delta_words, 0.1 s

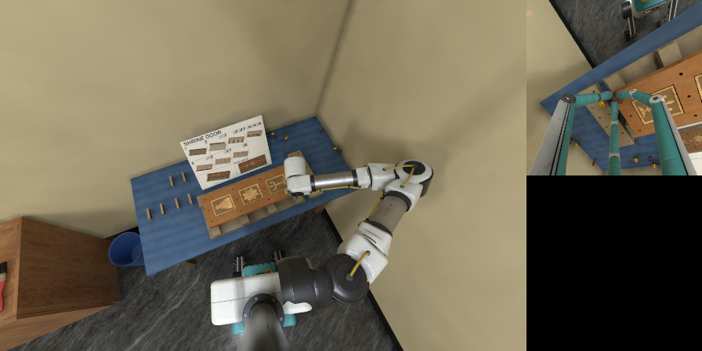R 164 1025 402, 17 98 7, -78 9 61, 9, tips 0 -10 199, 9 5 199, -10 6 199. Base. Camera 1155, 0 90 43, 100 1 0

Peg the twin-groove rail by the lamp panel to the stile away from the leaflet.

R left 69 near 11 tipaway 0 close 9t500511496i484490493m517489493 B500500500
